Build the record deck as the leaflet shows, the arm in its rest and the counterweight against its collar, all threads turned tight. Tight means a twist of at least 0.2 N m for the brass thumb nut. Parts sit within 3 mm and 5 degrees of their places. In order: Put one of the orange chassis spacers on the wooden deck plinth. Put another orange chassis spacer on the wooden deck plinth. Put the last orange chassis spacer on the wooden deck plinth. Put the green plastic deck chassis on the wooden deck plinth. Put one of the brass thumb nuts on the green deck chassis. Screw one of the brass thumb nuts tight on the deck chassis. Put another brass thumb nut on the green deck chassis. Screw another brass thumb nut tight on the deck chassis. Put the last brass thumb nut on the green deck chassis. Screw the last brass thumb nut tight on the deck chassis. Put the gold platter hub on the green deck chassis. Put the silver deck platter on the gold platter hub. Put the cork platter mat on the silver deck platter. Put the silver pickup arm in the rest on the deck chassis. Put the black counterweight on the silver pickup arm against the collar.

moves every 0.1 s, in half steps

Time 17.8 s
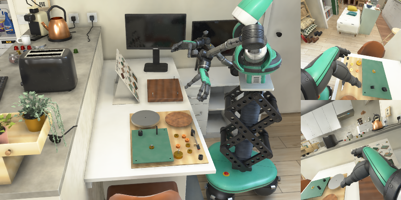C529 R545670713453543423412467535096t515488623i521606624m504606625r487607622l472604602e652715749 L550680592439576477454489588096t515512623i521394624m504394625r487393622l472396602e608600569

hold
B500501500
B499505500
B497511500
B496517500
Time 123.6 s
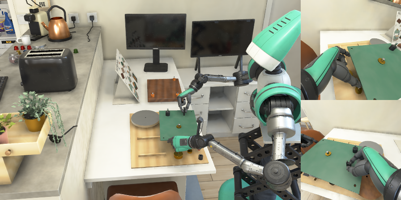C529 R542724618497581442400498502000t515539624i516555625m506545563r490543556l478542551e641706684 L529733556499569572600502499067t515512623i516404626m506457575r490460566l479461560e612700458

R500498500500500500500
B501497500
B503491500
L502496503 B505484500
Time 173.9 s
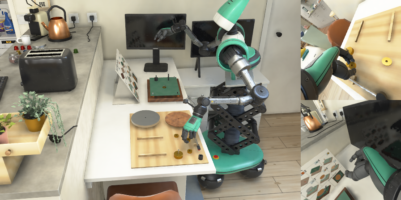C529 R508674803432564465454500589020t514523624i515571626m507544574r490540566l478539559e607704824 L543740574500600500567500574020t515470624i524436625m507435624r490459556l478459551e643699612

R503448501e489484441 L501450502e482518535
R501452502e489480441 L501452502e477510531
R498462501e492480441 L499458503501500497500e474504530
R496476500e500484443 L499472503e477500531
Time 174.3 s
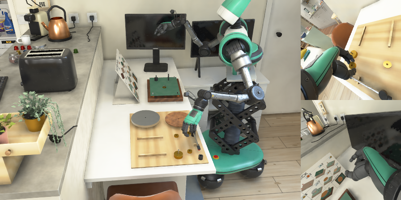C529 R509664803431564465454500589020t514523624i515571626m507544574r490540566l478539559e605700812 L543731574499600499567501574020t515470624i524436625m507435624r490457556l478458551e639701619

R496492500e501496448 Le481506530
R500502500e499504468 L500500500
Re498504489
R500498500502500499500
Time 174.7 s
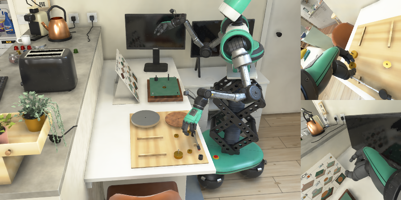C529 R508663803432564465454500589020t514523624i515571626m507544574r490540566l478539559e606700805 L544729574500600500567500574020t515470624i524436625m507435624r490457556l478458551e636702623

hold
L501498502
L496498509
L490498522500502500500
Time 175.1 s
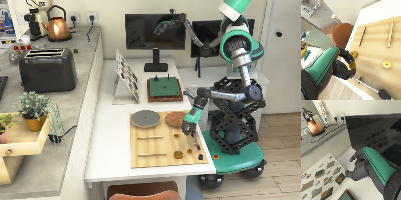C529 R508663803432565465454499589020t514523624i515571626m507544574r490540566l478539559e605699805 L543729574500600499567501574020t515470624i524436625m507435624r490457556l478458551e636702623

L480496548500506500500
L472494569500508500500
L466496587500510500500
L466496596500512500500t502489497i499507498m499505499
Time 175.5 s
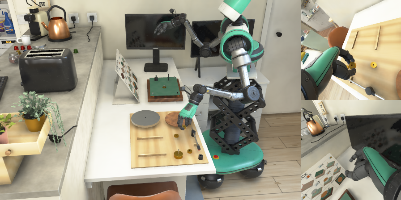C529 R508663803432565465454499589020t514523624i515571626m507544574r490540566l478539559e605699805 L538728588500600499571501571020t515470624i524436625m507435624r490457556l478458551e635704625

L467496603500514500500t502487497i499508498
L469496606500514500500t502485496m499506498
L474498606500512500500
L476498606502512499500t502484495i498510497m500508497
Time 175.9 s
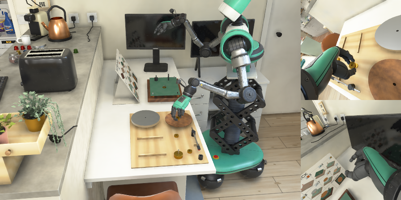C529 R508663803432565465454499589020t514523624i515571626m507544574r490540566l478539559e605699805 L532728611500600498577501564019t515470624i524436625m505436625r490457556l478458551e632707628

L482498608502514499500
L485498608501514502500e482508509
L489500608501514502500
L492500609500514500500
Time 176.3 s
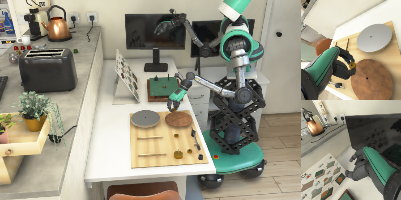C529 R508663803432565465454499589020t514523624i515571626m507544574r490540566l478539559e605699805 L529728634499600499583501556019t515470624i524436625m506436625r490457556l478458551e628709630

L496500608502514499500
L502500609502514499500
L506502609501514502500
L511502609501514502500
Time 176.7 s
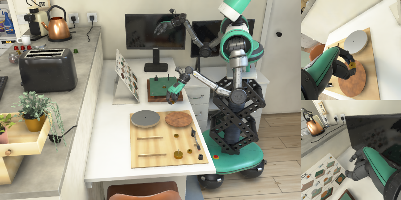C529 R508663803432565465454499589020t514523624i515571626m507544574r490540566l478539559e605699805 L529728654500600499588501548019t516470624i524436625m506436625r490457556l478458551e623712635

L515504608502514499500e479512527
L517504607502514499500e477512528
L520506605500514500500e482512532
L526508606500512500500t501485495m500507498e486514539
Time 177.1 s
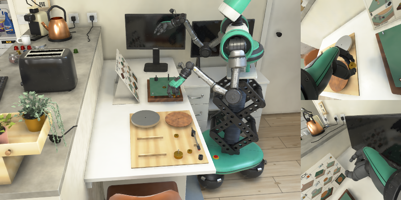C529 R508663803432565465454499589020t514523624i515571626m507544574r490540566l478539559e605699805 L533730680499600499592501538019t516470624i524436625m506436625r490457556l478458551e619714642

L530508606500512500500e490514541
L534510601502512499500e492512540
L532512590502512499500e495512538
R500500500 L529510578500510500500e498510534
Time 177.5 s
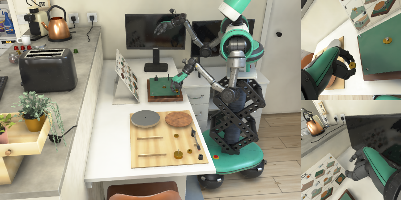C529 R508663803432565465454499589020t514523624i515571626m507544574r490540566l478539559e605699805 L540732701499600499595501530019t515470624i524436625m506436625r490457556l478458551e617717651

L522508555500508500500
L513504532
L507502515502502499500t500487497i499509498m500506498
Lt500490497i499507498m500505498
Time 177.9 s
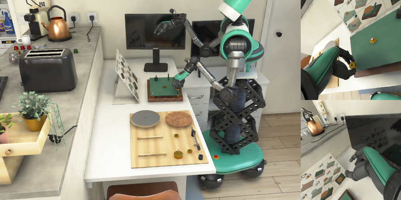C529 R508663803432564465454499589020t514523624i515571626m507544574r490540566l478539559e605699805 L543733709499600499596501527019t515470624i524436625m506436625r490457556l478458551e617718655

hold
Lt501489497
hold
L499502498
L496506498
